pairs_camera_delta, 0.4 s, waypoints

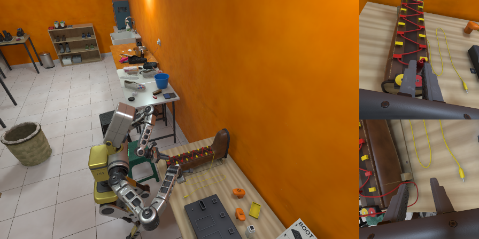R 20 377 1319, 25 39 89, 33 82 -46, 36. L -90 270 1417, 85 26 45, 22 59 -77, 11. Base. Camera 1286, -1 -79 -61

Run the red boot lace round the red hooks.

R: position x=+0 y=-7 z=-11 rotation rx=-2.1 ry=-0.9 rz=-0.1 | L: position x=+0 y=+4 z=+4 rotation rx=+0.0 ry=-0.1 rz=+0.1 grip=-10 | base forward=+0 left=+0 turn_left=+0.0
